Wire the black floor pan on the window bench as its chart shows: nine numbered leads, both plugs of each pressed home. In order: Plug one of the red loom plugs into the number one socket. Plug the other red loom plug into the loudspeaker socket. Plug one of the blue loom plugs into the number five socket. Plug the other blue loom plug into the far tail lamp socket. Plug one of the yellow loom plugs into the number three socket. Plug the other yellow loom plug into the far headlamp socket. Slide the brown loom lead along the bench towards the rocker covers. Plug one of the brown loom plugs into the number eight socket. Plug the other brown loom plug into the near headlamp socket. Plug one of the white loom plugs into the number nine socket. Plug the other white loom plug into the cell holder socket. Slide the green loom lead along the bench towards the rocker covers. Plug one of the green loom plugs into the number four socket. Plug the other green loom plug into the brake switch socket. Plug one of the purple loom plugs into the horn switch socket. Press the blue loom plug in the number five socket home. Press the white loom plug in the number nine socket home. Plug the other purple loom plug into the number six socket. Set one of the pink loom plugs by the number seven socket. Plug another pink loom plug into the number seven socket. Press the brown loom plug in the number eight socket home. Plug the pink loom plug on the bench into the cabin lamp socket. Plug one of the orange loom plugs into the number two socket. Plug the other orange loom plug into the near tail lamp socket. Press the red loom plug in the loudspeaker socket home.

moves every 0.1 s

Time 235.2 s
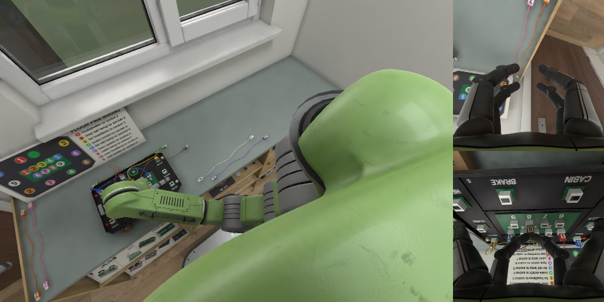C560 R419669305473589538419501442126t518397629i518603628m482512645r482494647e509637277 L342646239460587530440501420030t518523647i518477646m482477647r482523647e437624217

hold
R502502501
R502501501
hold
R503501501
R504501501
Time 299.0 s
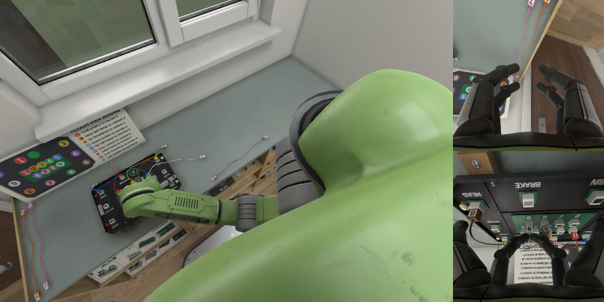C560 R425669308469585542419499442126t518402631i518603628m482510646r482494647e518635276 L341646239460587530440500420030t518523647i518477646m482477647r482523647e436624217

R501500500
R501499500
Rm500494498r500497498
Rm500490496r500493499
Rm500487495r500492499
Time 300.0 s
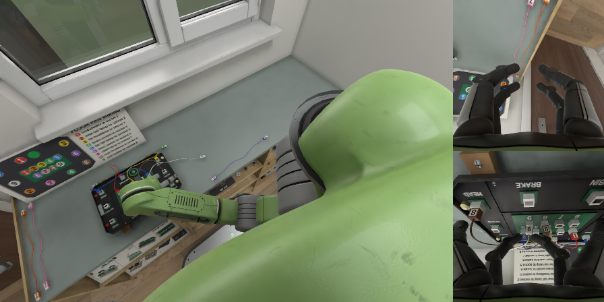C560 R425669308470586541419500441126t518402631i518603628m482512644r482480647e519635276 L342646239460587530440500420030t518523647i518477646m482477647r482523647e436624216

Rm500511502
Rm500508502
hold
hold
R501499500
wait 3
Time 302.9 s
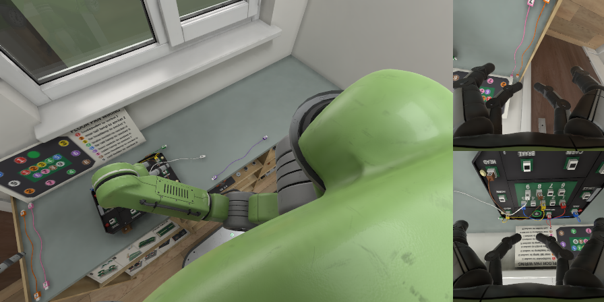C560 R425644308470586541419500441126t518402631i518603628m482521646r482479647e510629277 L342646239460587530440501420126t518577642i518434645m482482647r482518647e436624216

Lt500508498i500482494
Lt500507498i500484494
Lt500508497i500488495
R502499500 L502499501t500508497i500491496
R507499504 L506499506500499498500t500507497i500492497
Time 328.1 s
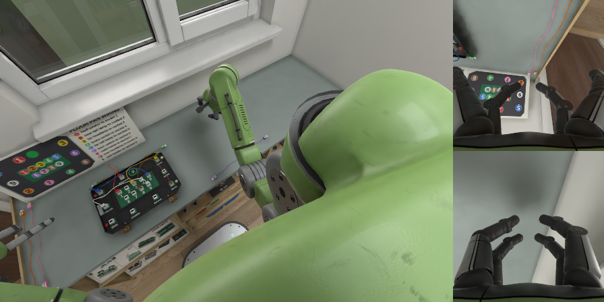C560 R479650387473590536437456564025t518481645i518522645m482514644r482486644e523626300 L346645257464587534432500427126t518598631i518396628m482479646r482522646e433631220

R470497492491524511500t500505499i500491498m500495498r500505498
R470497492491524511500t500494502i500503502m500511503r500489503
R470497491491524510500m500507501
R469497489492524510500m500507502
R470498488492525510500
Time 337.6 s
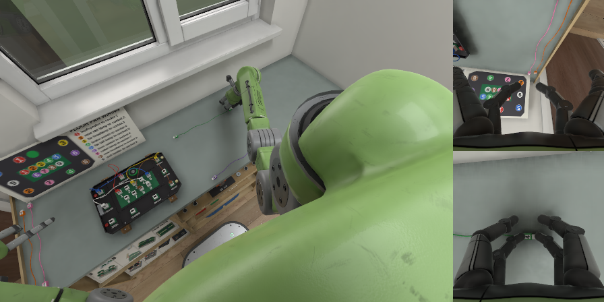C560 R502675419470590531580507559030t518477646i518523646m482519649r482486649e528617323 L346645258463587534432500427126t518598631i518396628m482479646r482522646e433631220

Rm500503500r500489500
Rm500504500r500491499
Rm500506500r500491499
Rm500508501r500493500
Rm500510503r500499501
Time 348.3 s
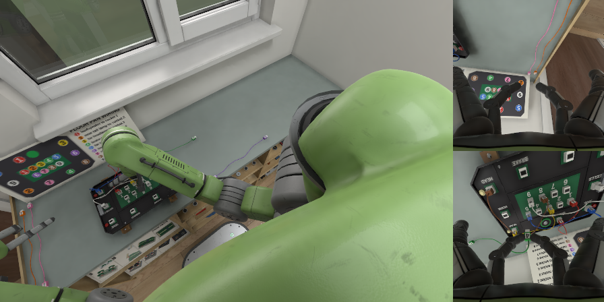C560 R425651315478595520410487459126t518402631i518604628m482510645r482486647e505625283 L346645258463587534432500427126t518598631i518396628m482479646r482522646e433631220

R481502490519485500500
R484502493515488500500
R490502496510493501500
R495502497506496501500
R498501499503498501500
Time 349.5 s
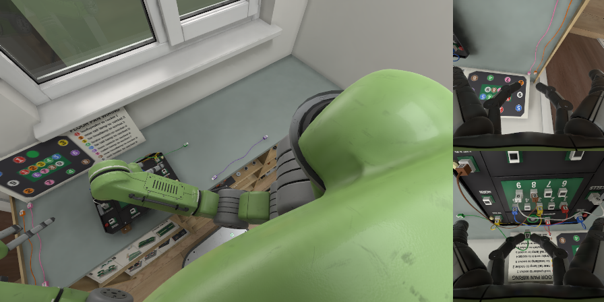C560 R417654312472588538419499442126t518402631i518604628m482510645r482486647e505630279 L347645258463587534432500427126t518598631i518396628m482479646r482522646e433631220

R501517500498502504500
R501521500499502503500
R501522500
R501520499500501501500
R502517499
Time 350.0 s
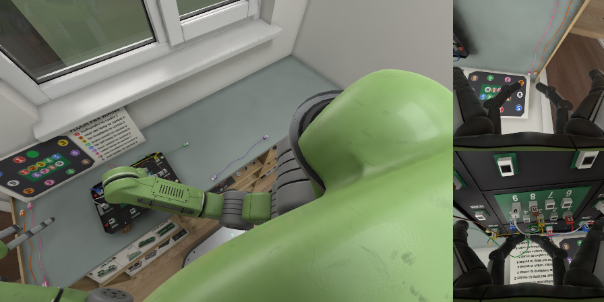C560 R417664312470588537417495444126t518402631i518604628m482510645r482486647e508633278 L346645258463587534432500427126t518598631i518396628m482479646r482522646e433631220

R502512499
R501507500
hold
R501501500
hold
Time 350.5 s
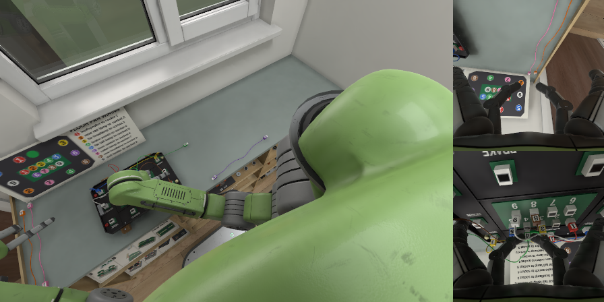C560 R417668312469588537417495444126t518402631i518604628m482510645r482486647e510634278 L346645258463587534432500427126t518598631i518396628m482479646r482522646e433631220

hold
hold
R502498500
R503497500
R504497501
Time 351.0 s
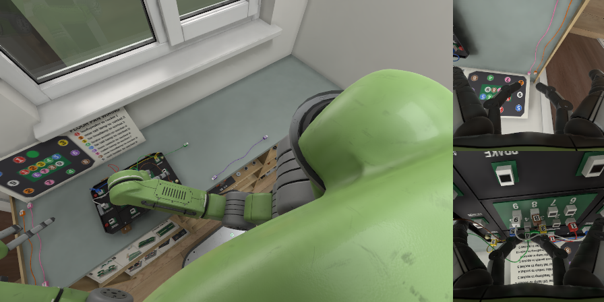C560 R417667312469588537417495444126t518402631i518604628m482510645r482486647e510634278 L346645258463587534432500427126t518598631i518396628m482479646r482522646e433631220

R505498501
R505499501
R504499501
R503499501
hold
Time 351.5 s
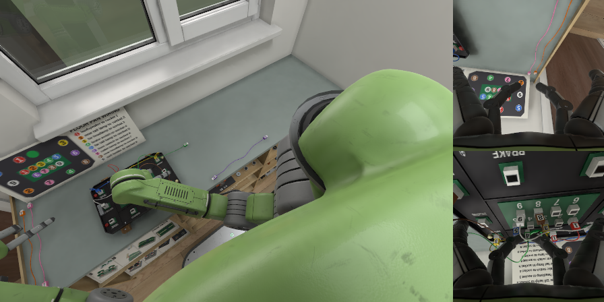C560 R419667312469588537417495444126t518402631i518604628m482510645r482486647e511634278 L346645258463587534432500427126t518598631i518396628m482479646r482522646e433631220

hold
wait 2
R500500499500499499500
R498500499500498498500
R497501498499498497500
R497501498499498497500
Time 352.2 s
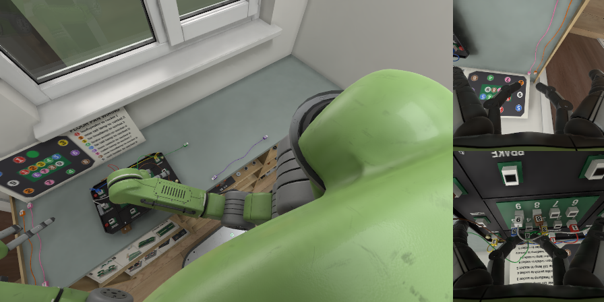C560 R418668312471589536418497443126t518402631i518604628m482510645r482486647e509634278 L346645258463587534432500427126t518598631i518396628m482479646r482522646e433631220

hold
hold
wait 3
R501500500
R500501500
R500503500
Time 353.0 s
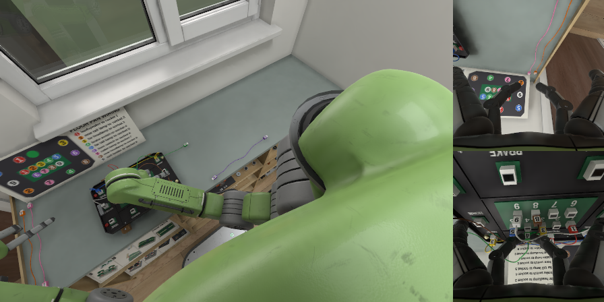C560 R417668312472589536419498442126t518402631i518604628m482510645r482486647e508633279 L346645258463587534432500427126t518598631i518396628m482479646r482522646e433631220

R500504500
R501504500
R501504500
hold
hold
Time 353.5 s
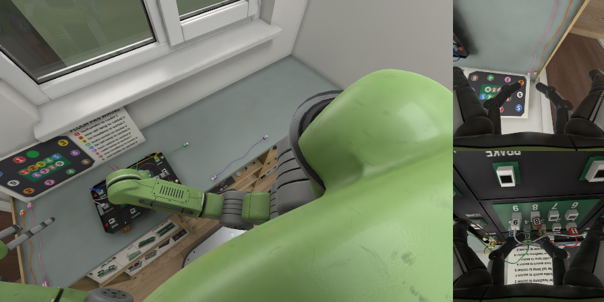C560 R417669312472589536419498442126t518402631i518604628m482510645r482486646e508633279 L346645258463587534432500427126t518598631i518396628m482479646r482522646e433631221

R502501500
R502500500500500500500
hold
hold
Rm500508500r500494500
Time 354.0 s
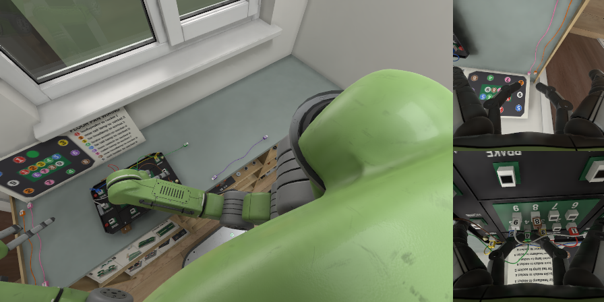C560 R417669312472589536419498442126t518402631i518604628m482510645r482486646e509634279 L346645258463587534432500427126t518598631i518396628m482479646r482522646e433631220

Rm500508499r500491500
Rr500490500
Rm500509499r500488501
Rm500509501r500488502
Rm500508503r500489504
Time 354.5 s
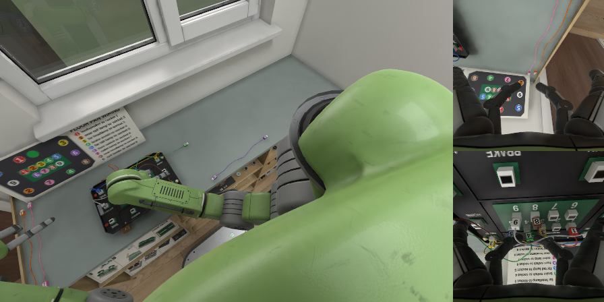C560 R417669312472589536419498442126t518402631i518604628m482516642r482482645e508634279 L346645258463587534432500427126t518598631i518396628m482479646r482522646e433631221

hold
hold
hold
R501500501
R501499502
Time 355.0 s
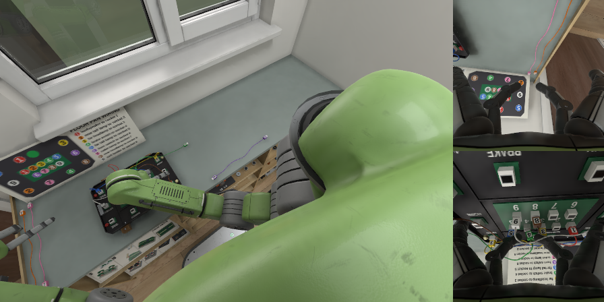C560 R417669312472589536419498442126t518402631i518604628m482517644r482480647e508633279 L346645258463587534432500427126t518598631i518396628m482479646r482522646e433631221

R501496503500499499500
R500494503501499499500
R500494503
R501495502501500500500m500494500r500509498
R501496501r500512497
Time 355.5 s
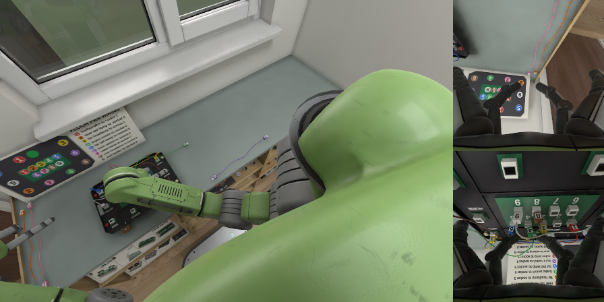C560 R417667313473589537419500441126t518402631i518604628m482521646r482477648e508633279 L347645258464587534432500427126t518598631i518396628m482479646r482522646e433631220

hold
R501499500500500500500m500497500
hold
Rm500498501r500504500
Rm500491500r500507500
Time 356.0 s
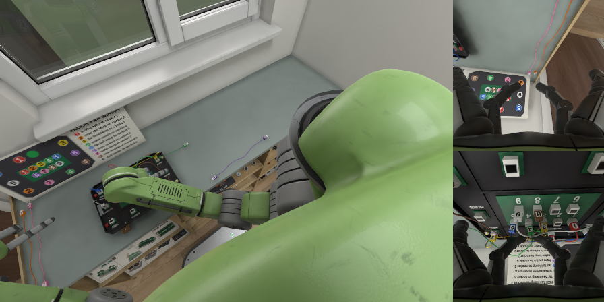C560 R417666313473589537419500441126t518402631i518604628m482515646r482489645e507633279 L347645258463587534432500427126t518598631i518396628m482479646r482522646e433631220

Rr500505500
Rr500503500
Rm500495499
Rm500493498r500503500
Rm500491496r500504499
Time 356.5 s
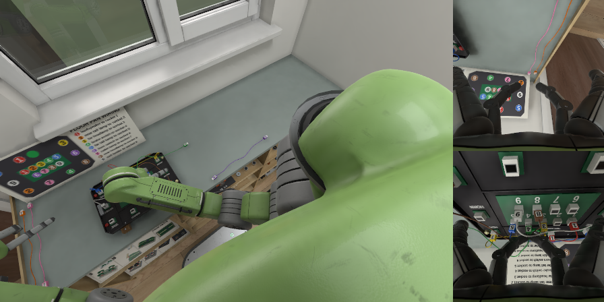C560 R417666313473589537419500441126t518402631i518604628m482508646r482492646e507633279 L346645258463587534432500427126t518598631i518396628m482479646r482522646e433631220

Rm500490496r500506499
Rm500490495r500508498
Rm500489494r500510496
hold
hold
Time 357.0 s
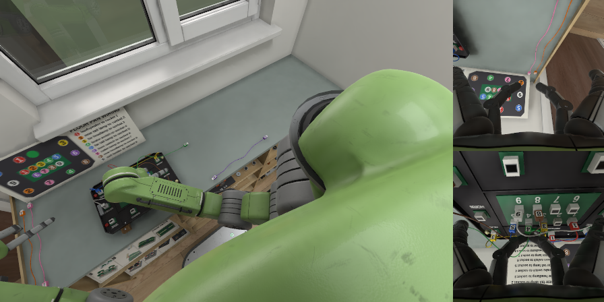C560 R417666313473589538419500441126t518402631i518604628m482507646r482492647e507633279 L346645258463587534432500427126t518598631i518396628m482479646r482522646e433631220

hold
hold
R501500499
hold
Rm500499499r500504497
Rm500498499r500506496
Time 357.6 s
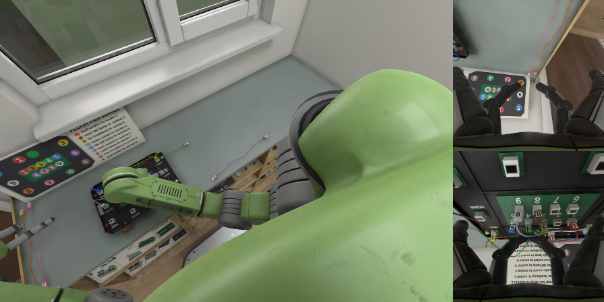C560 R417666313473589538419500441126t518402631i518604628m482507646r482492646e507633279 L346645258463587534432500427126t518598631i518396628m482479646r482522646e433631220

hold
Rm500496498r500508495
Rm500494498r500509495
Rm500492497r500511495
hold
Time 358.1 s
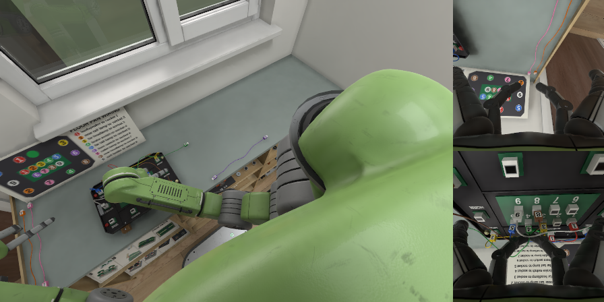C560 R417666313473589537419500441126t518402631i518604628m482509646r482493645e507633279 L347645258463587534432500427126t518598631i518396628m482479646r482522646e433631220

hold
R501500500
R501501500
R501502500
R501504500m500496499r500501501
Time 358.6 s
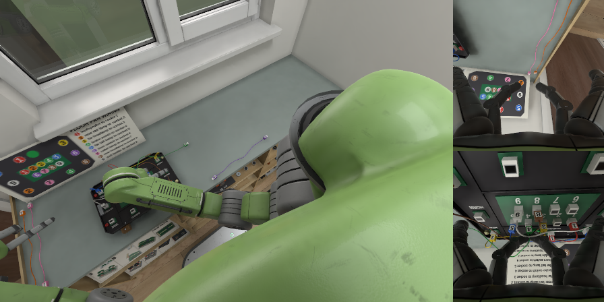C560 R417666313472588538419500441126t518402631i518604628m482509646r482493645e507633279 L346645258463587534432500427126t518598631i518396628m482479646r482522646e433631221

Rm500493498
Rm500491497
Rm500489496r500503501
Rm500488495r500505500
Rm500489494r500507498
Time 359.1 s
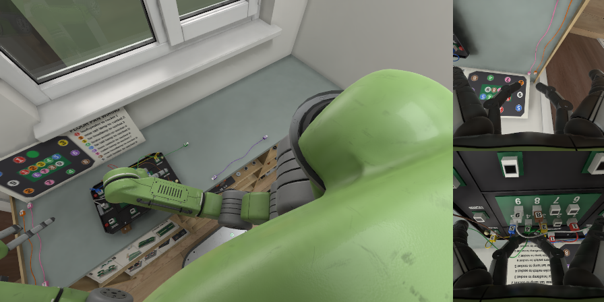C560 R416667313472588538419500441126t518402631i518604628m482505646r482490648e507633279 L346645258463587534432500427126t518598631i518396628m482479646r482522646e433631221

hold
hold
R502502500
R502503500500500500500
R502506500
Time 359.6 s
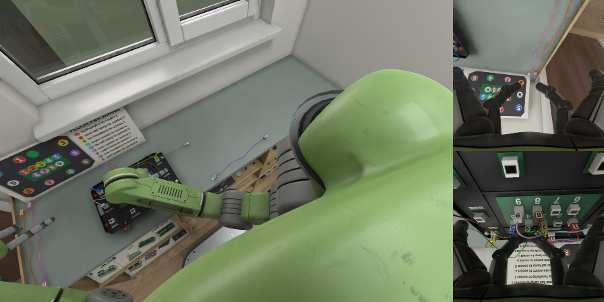C560 R417667313472588538419500441126t518402631i518604628m482505645r482490647e508633279 L346645258463587534432500427126t518598631i518396628m482479646r482522646e433631221

R502508500m500501500r500505497
R502510500r500507496
R502511500m500502501r500509495
Rr500512494
R502508500m500498501r500512494
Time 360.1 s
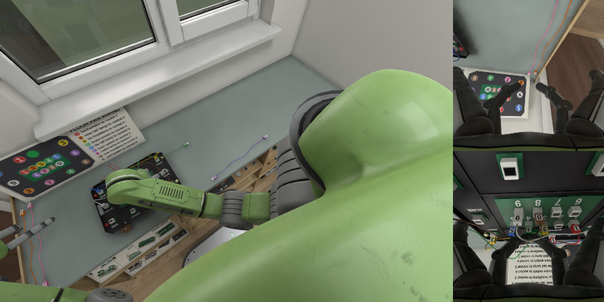C560 R416668313471588539419500441126t518402631i518604628m482509646r482493645e508633279 L346645258463587534432500427126t518598631i518396628m482479646r482522646e433631221

Rm500496501r500513495
hold
hold
R502506500
R502503500
R502501500
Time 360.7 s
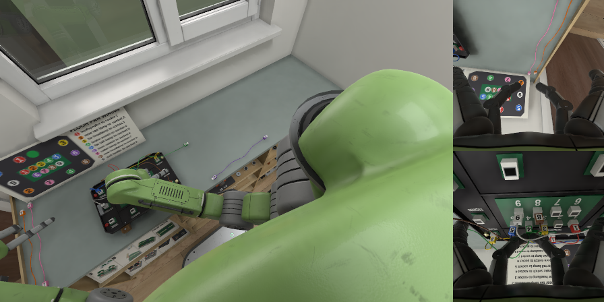C560 R417668313472588538419500441126t518402631i518604628m482509647r482493646e508633279 L346645258463587534432500427126t518598631i518396628m482479646r482522646e433631221

R501499500
R501499500m500495497r500501499
Rm500494496r500501499
Rr500502499
Rm500493495r500503498
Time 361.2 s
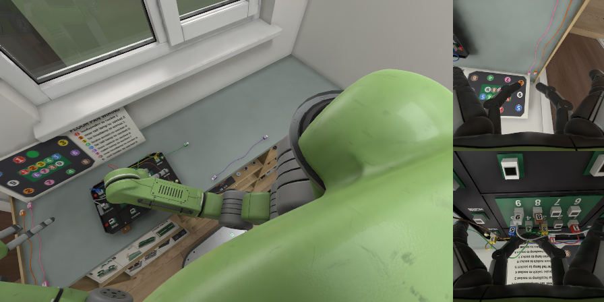C560 R417668313472588538419500441126t518402631i518604628m482508646r482492646e508633279 L346645258463587534432500427126t518598631i518396628m482479646r482522646e433631220

Rm500507499r500493499
Rm500508499r500492499
Rm500508499r500492499
Rm500507501r500493501
Rm500503502r500497502
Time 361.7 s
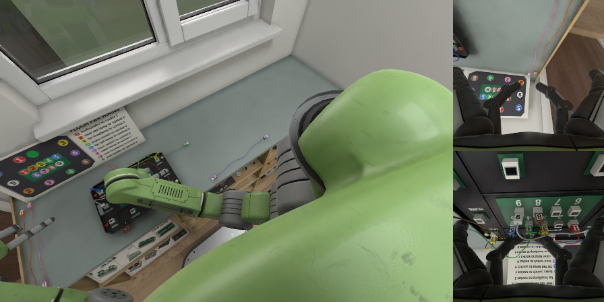C560 R417668313473588538419500441126t518402631i518604628m482516645r482484645e508633279 L346645258463587534432500427126t518598631i518396628m482479646r482522646e433631220

Rr500499502
hold
Rm500500501
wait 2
R501495500
R501489500
R501478500
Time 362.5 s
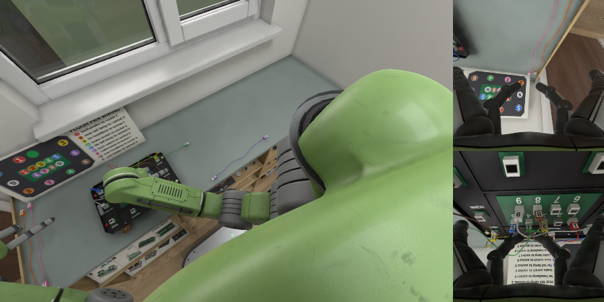C560 R417666313472588538419500441126t518402631i518604628m482516647r482483647e507633279 L346645258463587534432500427126t518598631i518396628m482479646r482522646e433631220

R501468500
R501458500
R501455500
R501461500500500500500
R501471501
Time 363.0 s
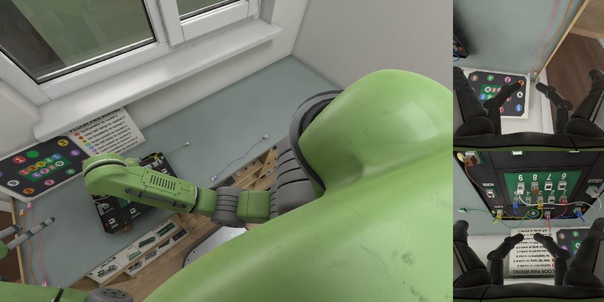C560 R417646313472588538419500441126t518402631i518604628m482516647r482483647e502627279 L346645258463587534432500427126t518598631i518396628m482479646r482522646e433631220

R501485501
R501494500
hold
hold
R503501502500498498500
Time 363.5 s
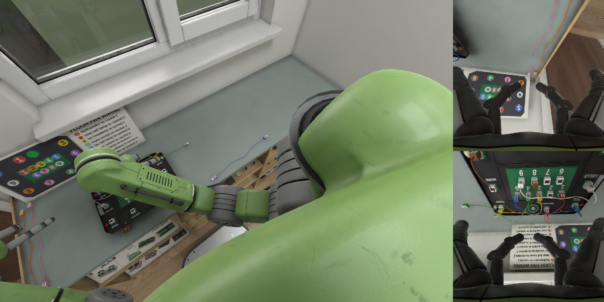C560 R417643313472588538419500441126t518402631i518604628m482516647r482483647e501625280 L347645258463587534432500427126t518598631i518396628m482479646r482522646e433631220

R506502505499496495500
R509503510498493490500
R512505514497490485500
R514506518497486481500
R516507521497484479500
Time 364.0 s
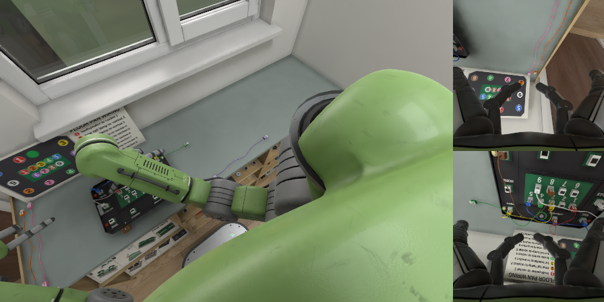C560 R422645319486594532430513429126t518402631i518604628m482516647r482483647e497621283 L346645258463587534432500427126t518598631i518396628m482479646r482522646e433631220

R516507522496483478500
R516507522496483478500
R516504522497483477500
R516503521497484477500
R515500521497484478500
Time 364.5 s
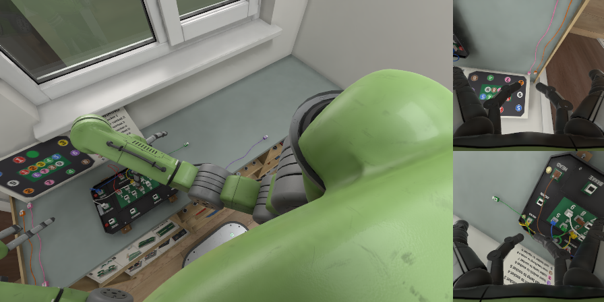C560 R430648330516595526464530412126t518402631i518604628m482516647r482483647e489613290 L347645258463587534432500427126t518598631i518396628m482479646r482522646e433631220

R514499521496484478500
R514498521496483478500e484467510 Le499501500
R514498521497483477500e484472509 Le499502500
R514499521497483478500e483482508 Le499502500
R514501521497483478500e484490508 Le499502500
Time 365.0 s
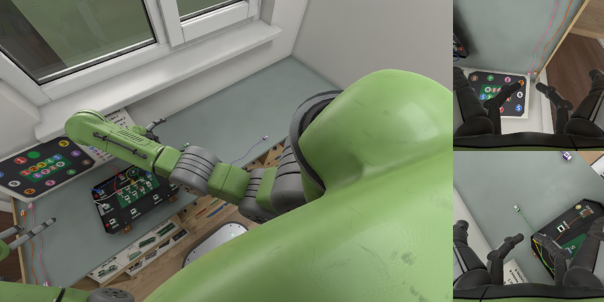C560 R438649341545584529505530405126t518402631i518604628m482516647r482483647e481600295 L347646258463587534432500427126t518598631i518396628m482479646r482522646e433633220

R514504521497483478500e485497507
R513508520497483478500e486504506 Le499496500
R513514519497483478500e488511505
R513520519497483478500e490519503 Le501495500
R512528517497484479500
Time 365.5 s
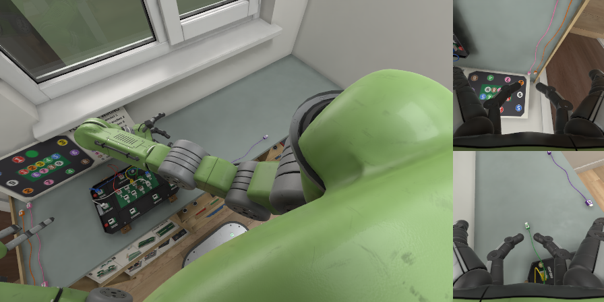C560 R444652352565564541543514411126t518402631i518604628m482516647r482483647e475601298 L347644257464587534432500427126t518598631i518396628m482479646r482522646e433631220

R510532515498486482500
R508533511499489487500
R506528508499492492500
R504520504500495496500
R502513501
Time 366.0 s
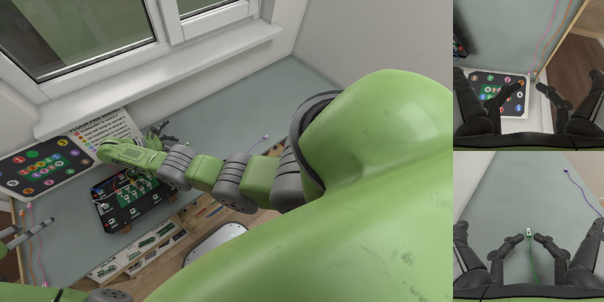C560 R448667359571549551559499419126t518402631i518604628m482516647r482483647e471608300 L347645257463587534432500427126t518598631i518396628m482479646r482522646e434630220

R501507499
hold
hold
hold
hold
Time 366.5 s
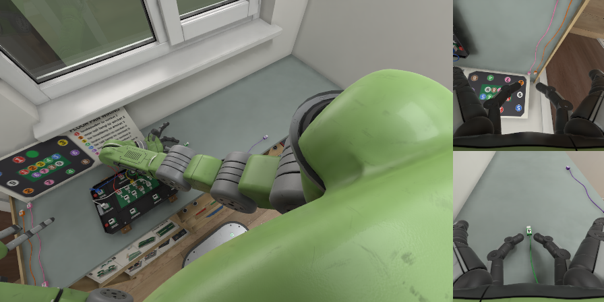C560 R448669358570550551559500419126t518402631i518604628m482516647r482483647e470609300 L347645257463587534432500427126t518598631i518396628m482479646r482522646e434630220

R504502501500498500500
R507504503500497500500
R510508505500495501500
R511509506500494501500
R510511505500494500500
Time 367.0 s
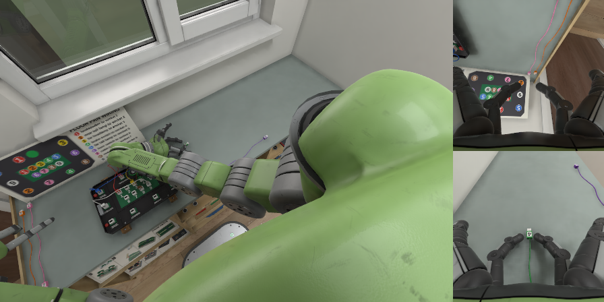C560 R451672361566550556565500424126t518402631i518604628m482516647r482483647e477615298 L347645257463587534432500427126t518598631i518396628m482479646r482522646e434630220

R507509503
R504507501
R502504501
hold
hold
Rm500499499
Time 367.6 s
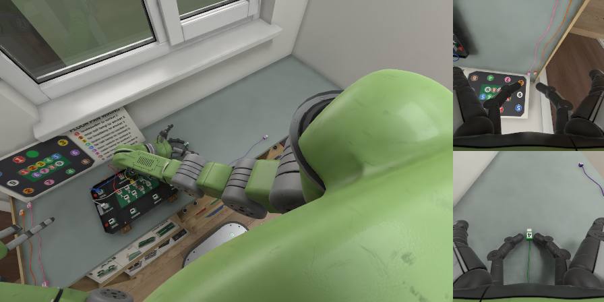C560 R452675362565550557566500425126t518402631i518604628m482517647r482483647e478617298 L347645258463587534432500427126t518598631i518396628m482479646r482522646e434631220

Rm500498499
Rm500490500r500509500
Rm500485495r500515495
R502501499m500486495
Rm500484493
Rm500484492
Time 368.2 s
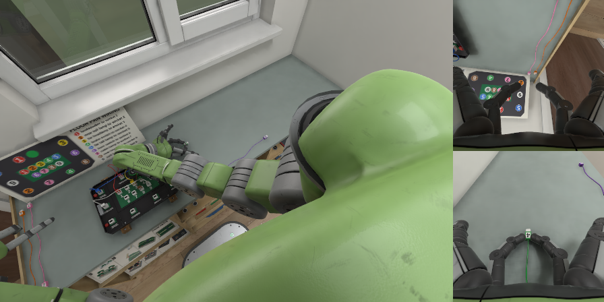C560 R452675362565550557566500425126t518402631i518604628m482510646r482487646e478617298 L347645258463587534432500427126t518598631i518396628m482479646r482522646e434631220

Rm500484492
hold
hold
Rm500486493
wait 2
R501497500
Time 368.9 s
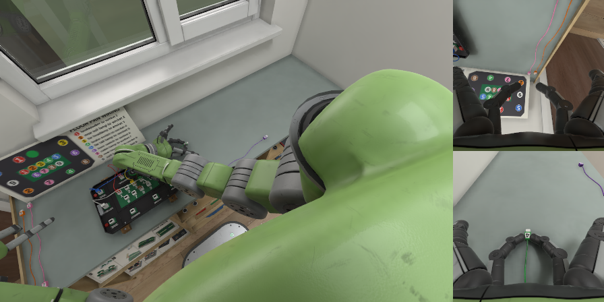C560 R452675362565550557566500425126t518402631i518604628m482509645r482486646e478617298 L347645258463587534432500427126t518598631i518396628m482479646r482522646e434631220

R501492500
R500484499500501502500
R498476497500503505500
R494467495501507509500
R491461494502510513500
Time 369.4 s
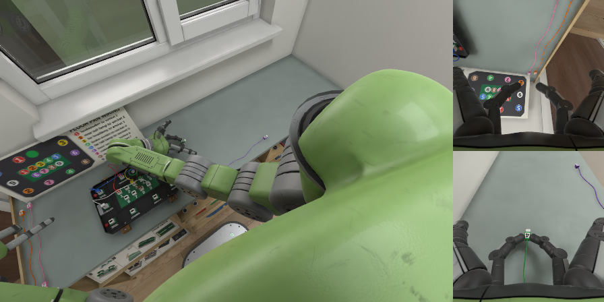C560 R450666360564554555563505422126t518402631i518604628m482509645r482486646e480616297 L347645257463587534432500427126t518598631i518396628m482479646r482522646e434630220

R487459491502514517500
R486462488502516520500
R486469486502517521500e497469503 Le499501500
R487477484502518522500
R488485481502518522500
